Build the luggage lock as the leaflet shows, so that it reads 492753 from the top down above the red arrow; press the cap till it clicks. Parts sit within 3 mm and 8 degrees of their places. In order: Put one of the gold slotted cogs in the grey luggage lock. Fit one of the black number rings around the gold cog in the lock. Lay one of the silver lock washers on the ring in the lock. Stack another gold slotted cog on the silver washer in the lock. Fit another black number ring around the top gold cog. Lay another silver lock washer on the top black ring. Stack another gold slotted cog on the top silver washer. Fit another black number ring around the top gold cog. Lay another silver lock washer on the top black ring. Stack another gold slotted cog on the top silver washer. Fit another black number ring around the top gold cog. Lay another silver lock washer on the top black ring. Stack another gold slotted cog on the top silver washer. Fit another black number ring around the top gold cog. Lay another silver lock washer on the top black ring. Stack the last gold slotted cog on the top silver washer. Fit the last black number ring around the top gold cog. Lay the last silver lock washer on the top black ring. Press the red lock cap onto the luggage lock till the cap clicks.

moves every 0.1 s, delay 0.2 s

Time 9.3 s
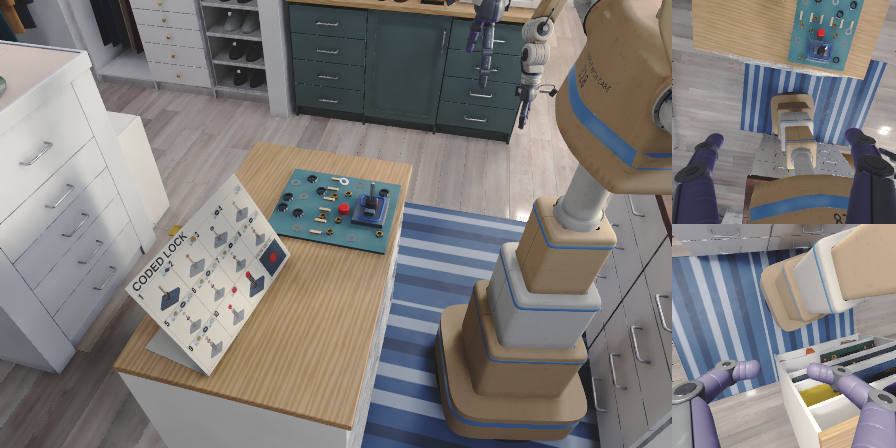C546 R660733593500597475451478416043t500470630i500530631e681619632 L570617473499600500505500600126t500575646i500426647e628563443

R524487523511514498500e515474490
R519489518509511498500e509478492
R513492512507507499500
R507496506504504500500
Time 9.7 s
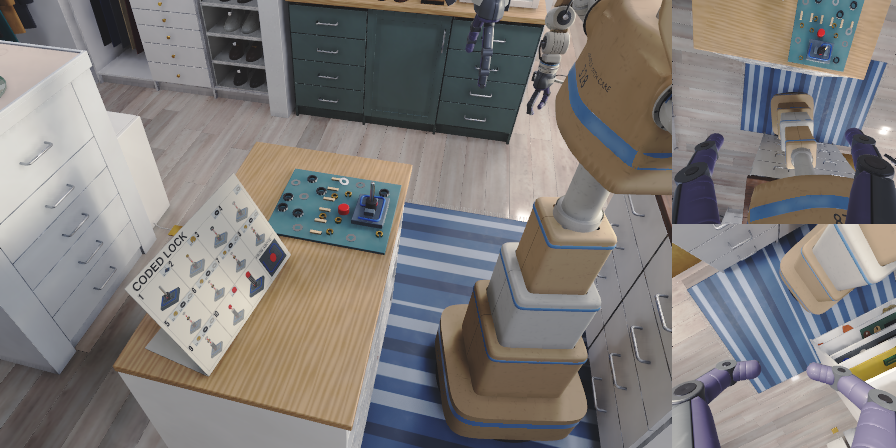C546 R672727606499600493429495430043t500470630i500530631e690608628 L570617473499600500505500600126t500575646i500426647e628563443

R504499501
hold
hold
hold
